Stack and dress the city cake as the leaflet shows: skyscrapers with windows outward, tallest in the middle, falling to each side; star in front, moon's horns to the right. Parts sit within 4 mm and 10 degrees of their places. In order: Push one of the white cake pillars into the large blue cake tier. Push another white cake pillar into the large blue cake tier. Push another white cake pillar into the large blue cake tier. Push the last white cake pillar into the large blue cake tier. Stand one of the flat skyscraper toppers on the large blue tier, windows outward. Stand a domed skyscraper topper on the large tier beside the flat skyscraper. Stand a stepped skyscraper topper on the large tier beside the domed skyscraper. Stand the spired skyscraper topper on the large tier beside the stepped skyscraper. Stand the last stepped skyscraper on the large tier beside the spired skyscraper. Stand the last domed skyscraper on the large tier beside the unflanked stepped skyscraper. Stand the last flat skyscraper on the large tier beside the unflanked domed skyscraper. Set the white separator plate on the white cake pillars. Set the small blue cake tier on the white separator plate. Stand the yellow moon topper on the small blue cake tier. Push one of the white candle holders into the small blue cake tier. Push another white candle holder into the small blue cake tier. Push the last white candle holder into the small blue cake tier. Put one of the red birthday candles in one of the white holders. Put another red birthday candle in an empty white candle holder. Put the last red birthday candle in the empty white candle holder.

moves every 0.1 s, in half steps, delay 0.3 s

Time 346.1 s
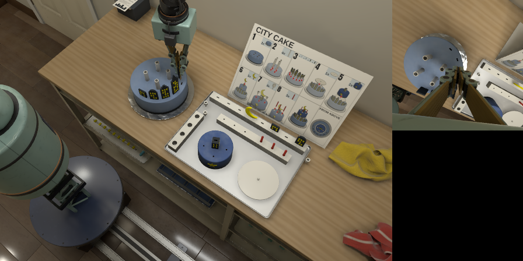C561 R482714436500600499596499474004e433524417

R500502496
R500504492
R502506490
R502506490
R502506490
R502506492
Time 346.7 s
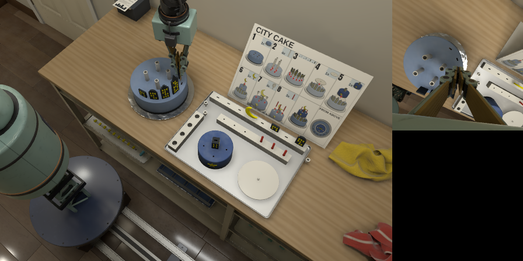C561 R482715436500600499596500474004e433524416

R502510496
R500512500
R500512500
R500510500
R500512500
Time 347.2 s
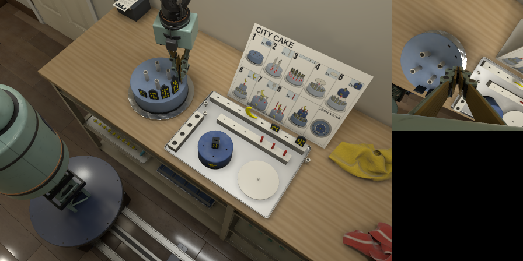C561 R482716433500600499596500474004e435525415

R500512500
R500512500
R500510500
R500512500
R500512500
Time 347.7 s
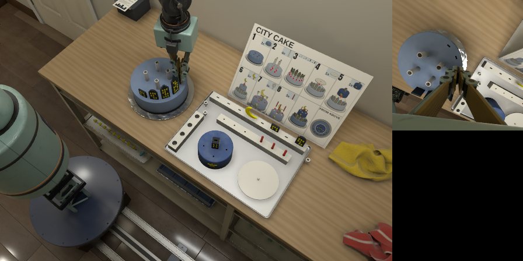C561 R482720434500600499596500474004e437527416

R500510500
R500506500
hold
hold
R500498500500500500510
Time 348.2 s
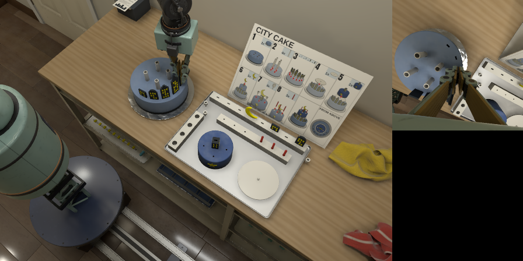C561 R482723433500600499596500474004e439529417

hold
R500500500
hold
hold
hold
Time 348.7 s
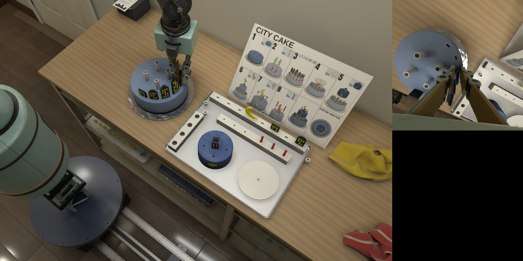C561 R482723433500600499596500474016e439529417

R500478500
R500454500
R500426500
R506414498500502500500
R525414487500512500500
R547424472500526502500
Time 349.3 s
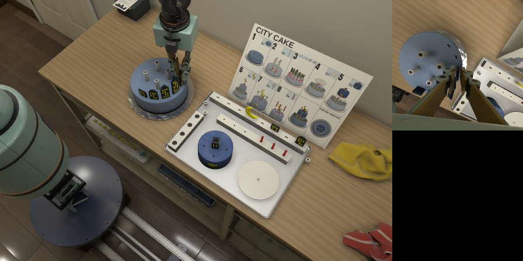C561 R482716433500600499596500474016e436526416

R576450457500540502500
R594468446500548502500
R602486440500552502500
R604496438500556500505
R604506438498556498500
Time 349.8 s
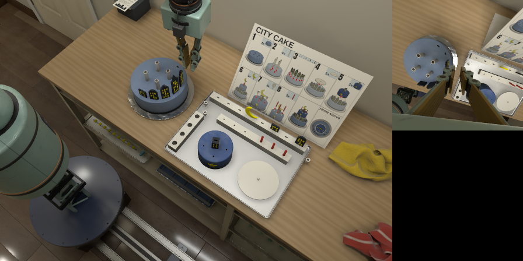C561 R494697427500600500589500454016e427517407

R604510438498554498500
R604516440498554496500
R604518438498554496500
R602520440498554496500
R602524440498554496500
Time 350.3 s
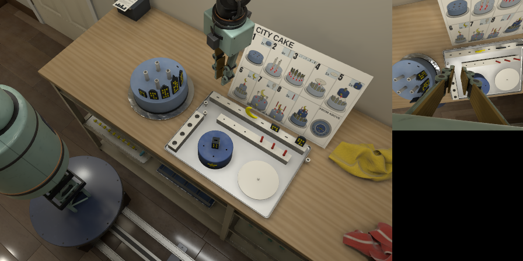C561 R521697411498600501556502417021e441526397

R602528440498554496500
R602530440498554496500
R602534440496554496500
R602536440496554494500
R602540440498552494500
